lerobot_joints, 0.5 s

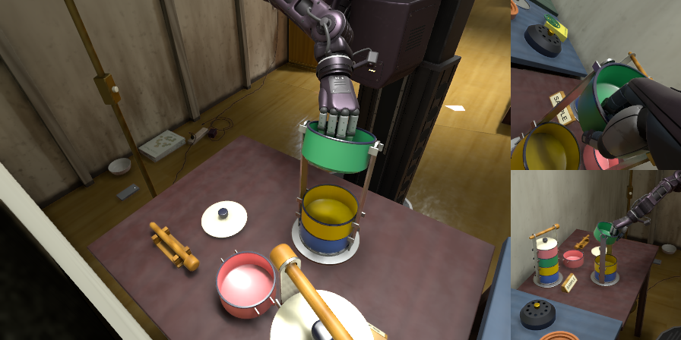R joints 118 0 -107 94 74 -36 59, 460 225 231, 16 17 -97, 57 79 23, 0, tips 13 35 103, 17 46 105, 3 42 103, -11 39 101, -22 42 91. Torso joints 533. Base. Camera 823 502 564, -39 -63 -67, -81 58 -7
{"j1.pos": 118.3, "j2.pos": 0.2, "j3.pos": -107.3, "j4.pos": 94.3, "j5.pos": 73.6, "j6.pos": -36.4, "j7.pos": 58.8, "grip.pos": 0, "thumb_x.pos": 13.4, "thumb_y.pos": 34.9, "thumb_z.pos": 103.3, "index_x.pos": 17.0, "index_y.pos": 46.5, "index_z.pos": 105.4, "middle_x.pos": 2.8, "middle_y.pos": 42.0, "middle_z.pos": 103.2, "ring_x.pos": -10.8, "ring_y.pos": 39.5, "ring_z.pos": 101.4, "little_x.pos": -22.5, "little_y.pos": 41.8, "little_z.pos": 91.0, "t1.pos": 532.8, "forward.pos": 0.0, "left.pos": 0.0, "turn_left.pos": 0.0}

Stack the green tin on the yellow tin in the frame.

{"j1.pos": 118.1, "j2.pos": 0.2, "j3.pos": -106.7, "j4.pos": 93.6, "j5.pos": 74.8, "j6.pos": -36.6, "j7.pos": 57.6, "grip.pos": 0, "thumb_x.pos": 17.1, "thumb_y.pos": 63.0, "thumb_z.pos": 86.7, "index_x.pos": 16.2, "index_y.pos": 27.3, "index_z.pos": 96.7, "middle_x.pos": 3.5, "middle_y.pos": 37.2, "middle_z.pos": 100.7, "ring_x.pos": -10.1, "ring_y.pos": 36.5, "ring_z.pos": 100.6, "little_x.pos": -22.4, "little_y.pos": 41.4, "little_z.pos": 90.9, "t1.pos": 531.6, "forward.pos": 0.2, "left.pos": 0.1, "turn_left.pos": 0.0}
